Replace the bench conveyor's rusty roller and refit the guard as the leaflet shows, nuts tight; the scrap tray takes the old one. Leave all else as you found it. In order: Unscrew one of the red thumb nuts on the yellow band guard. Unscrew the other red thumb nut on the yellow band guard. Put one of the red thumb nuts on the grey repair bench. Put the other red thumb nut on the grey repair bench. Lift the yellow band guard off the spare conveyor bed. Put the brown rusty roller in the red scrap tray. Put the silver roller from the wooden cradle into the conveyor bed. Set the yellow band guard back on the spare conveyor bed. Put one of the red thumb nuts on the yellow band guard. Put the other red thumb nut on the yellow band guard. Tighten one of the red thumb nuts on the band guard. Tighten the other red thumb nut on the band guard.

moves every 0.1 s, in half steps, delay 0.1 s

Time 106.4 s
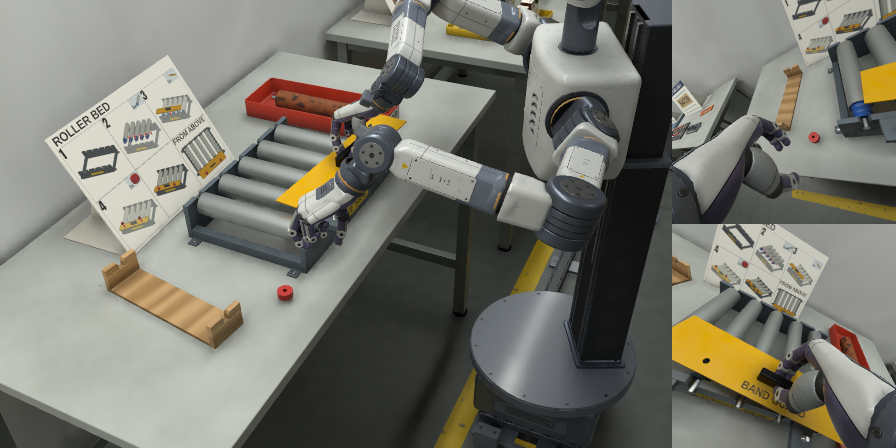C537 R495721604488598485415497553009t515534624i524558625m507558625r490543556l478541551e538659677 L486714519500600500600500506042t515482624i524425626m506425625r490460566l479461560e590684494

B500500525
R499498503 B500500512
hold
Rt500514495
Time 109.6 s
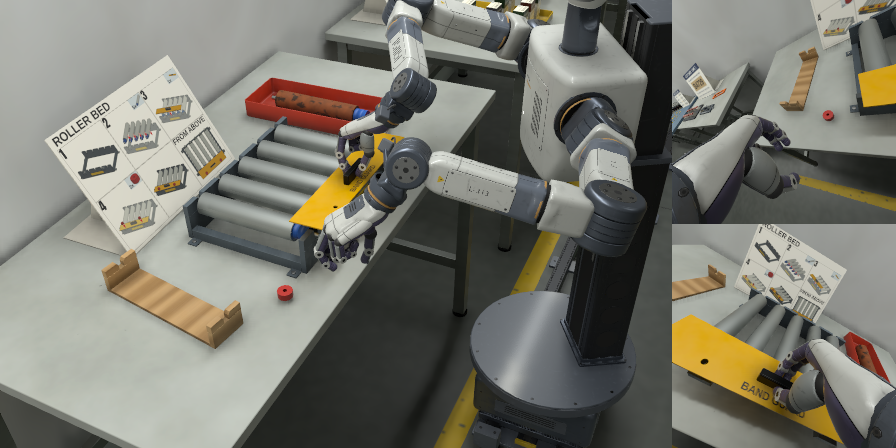C537 R497722595486598484412495546009t515533624i524558625m507558625r490543556l478541551e532666674 L494714510500600500599500513042t515482624i524425626m506425625r490460566l479461560e596683492

Rt502515495m499493497
hold
R500500500502500499500
R500504500503502498500
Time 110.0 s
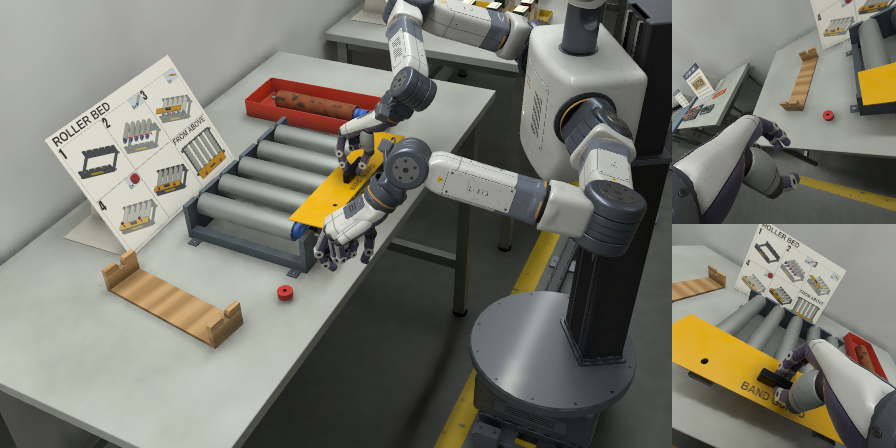C537 R497722595486598484412495546009t515534624i524558625m506558625r490543556l478541551e532666673 L494714510500600500599500513042t515482624i524425626m506425625r490460566l479461560e596683492

R500508500508504498500e496516489
R500506500
hold
hold
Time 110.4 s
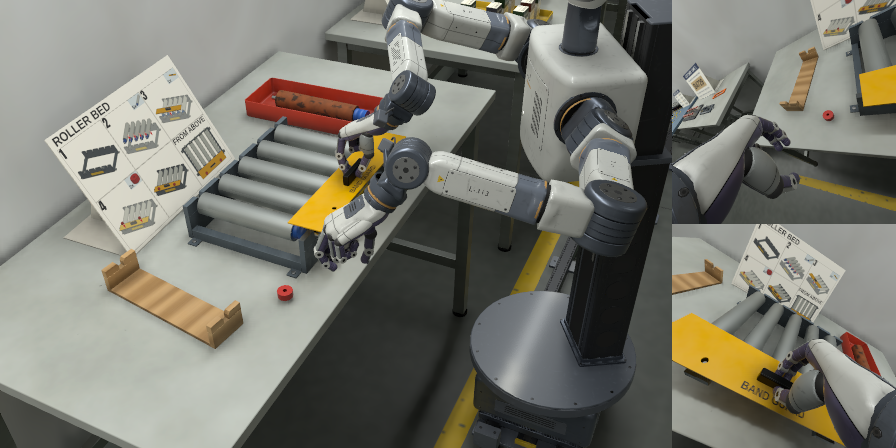C537 R497724595487598488412494548009t515534624i524558625m506558625r490543556l478541551e532668672 L494714510500600500599500513042t515482624i524425626m506425625r490460566l479461560e596683492

hold
R500500500
R500506500499500503500e496512500
R502508499e492522502
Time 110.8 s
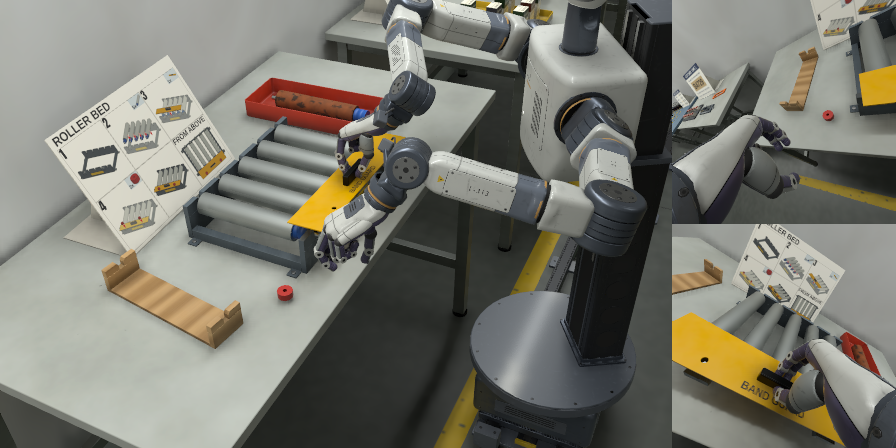C537 R497724595487598488412494548009t515534624i524558625m506558625r490543556l478541551e531669672 L494714510500600500599500513042t515482624i524425626m506425625r490460566l479461560e596683492

R503510501e491524501
R501510502e494518501
R500510500
R502510499
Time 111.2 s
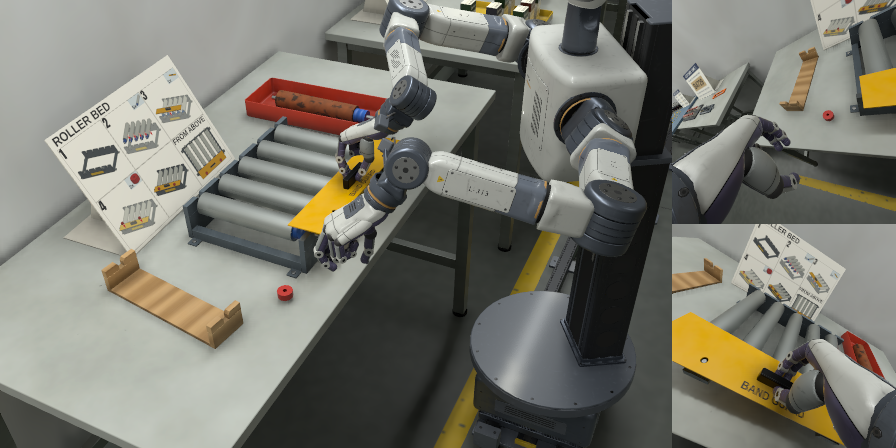C537 R497726596486598488412493548009t515534624i524558625m506558625r490543556l478541551e530673672 L494714510500600500599500513042t515482624i524425626m506425625r490460566l479461560e596683492

R502508499e496514500
R500508500e493522504
R500510500e494522501
R501508502e496516500
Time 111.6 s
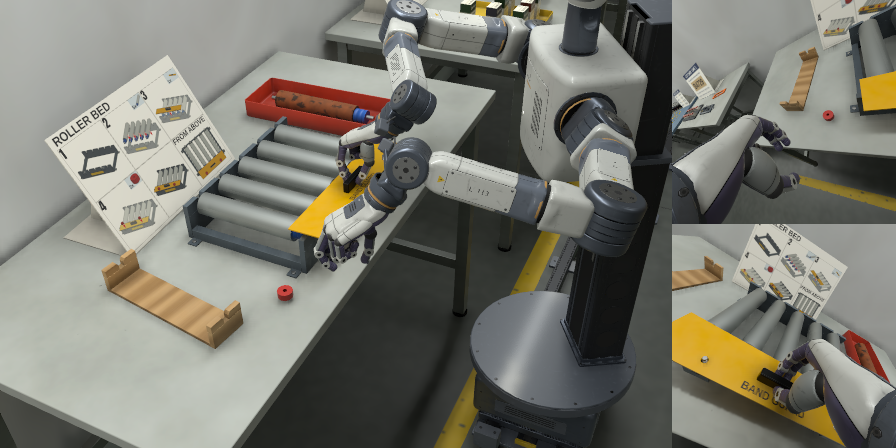C537 R497728595486598488412493548009t515534624i524558625m506558625r490543556l478541551e529676672 L494714510500600500599500513042t515482624i524425626m506425625r490460566l479461560e596683492

hold
hold
hold
R500504500t501511496i499495498m499494497 L482504513500498500500
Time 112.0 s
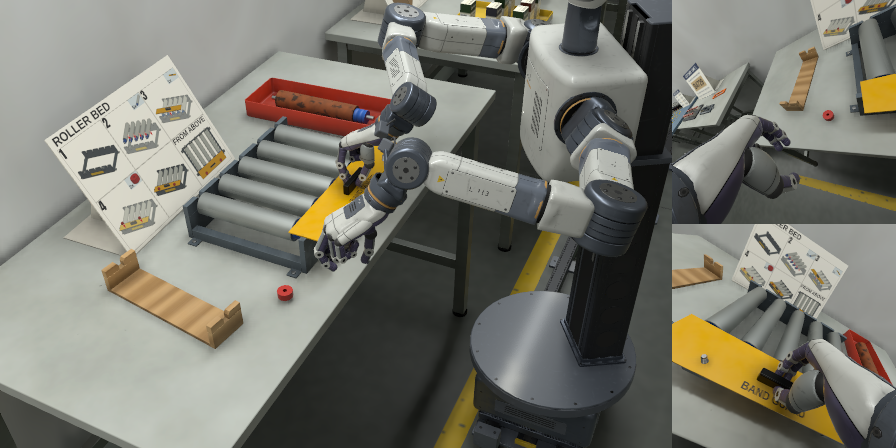C537 R497729595486598488412493548009t515534624i524558625m506558625r490543556l478541551e528678672 L494714510500600500599500513042t515482624i524425626m506425625r490460566l479461560e596683492

Rt500504499i500498499m500498499 L460508527500494500500
Rt500499500i500501500m500501500 L438514545500490500500
R500500500t500497500i500503500m500503500 L421518555500488500500
Rt500495500i500505500m500505500 L413520562500488500500
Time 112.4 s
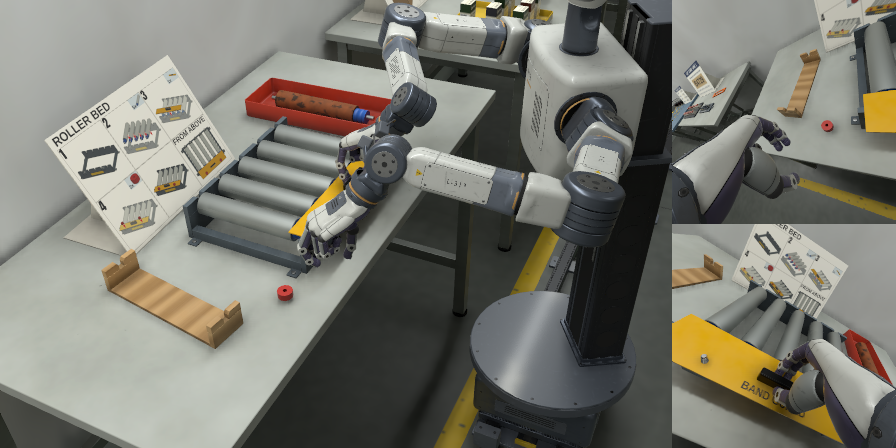C537 R497729595486598488412493548012t515533624i524559625m506559625r490543556l478541551e528678672 L484716517500600500598500518042t515482624i524425626m506425625r490460566l479461560e588681495

R500494500t500490500i500511500m500511500r500498503l500500503 L412524563498486501500e412478556
R501476502t500493500i500508500m500508500r500497504l500499503 L417538560498486501500e417488557
R505458509r500498506l501498506 L426556552498488501500e424506553
R518458538502504499500t500494500i499507500m500507500e507460533 L454578532e454520532
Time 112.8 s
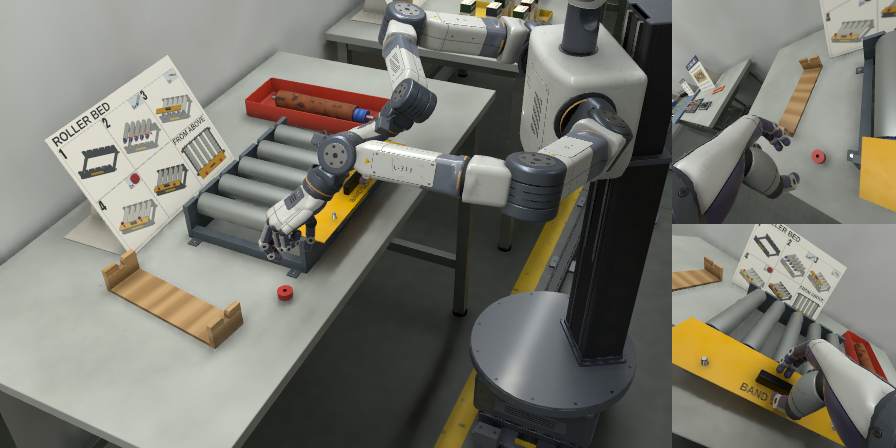C537 R497725596486598488412493548030t515524624i524569625m506569625r490540560l478540555e529676673 L464725531501600500596499528042t515482624i524425626m506425625r490460566l479461560e566678509

R534468571504508495500l500500503e516434555 L478594515501498502500e476530511
R545482590505510493500r500500502l500500502e518436568 L495580503
R548494595505512493500r500500502e520446571 L501554502
R549502601505512493500r500500502e523454572 L503530501
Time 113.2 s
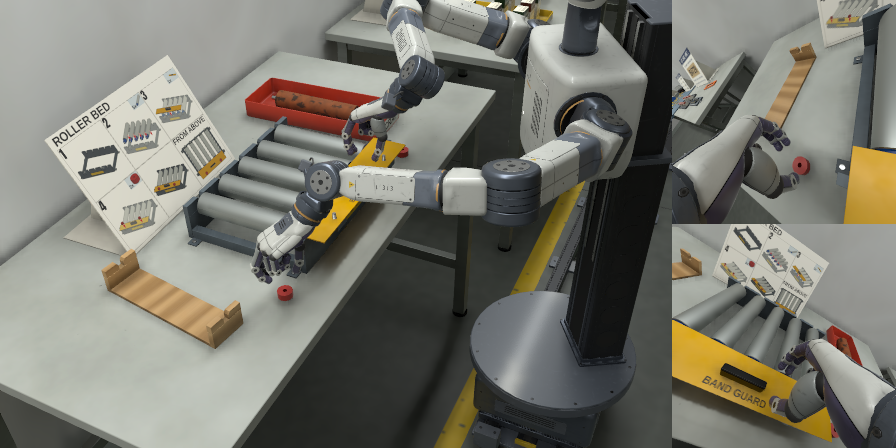C537 R505720611488599491415495553041t515519624i523575625m506575625r490540564l478540558e531666682 L461740533500600500596500529042t515482624i524425626m506425625r490460566l479461560e562682511

R548502599506512490500r500500502l500500501e528454572
R548502599506512490500e534454571
R548502599507512492500e545448569
R549504601507512492500e543462570
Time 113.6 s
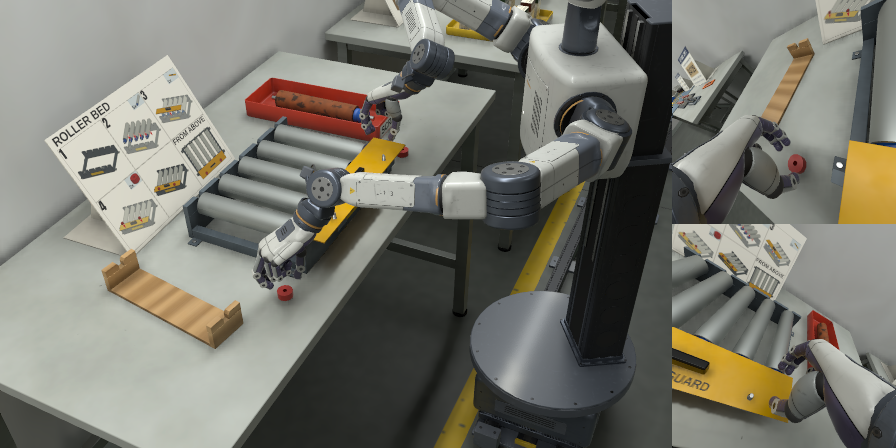C537 R516721635493600495420497560042t515519624i523575625m506575625r490540566l478540559e540653702 L461743533500600500596500529042t515482624i524425626m506425625r490460566l479461560e562684510

R548506599506514490500
R545522594506512490500
R539544584505510493500
R527572554504508495500
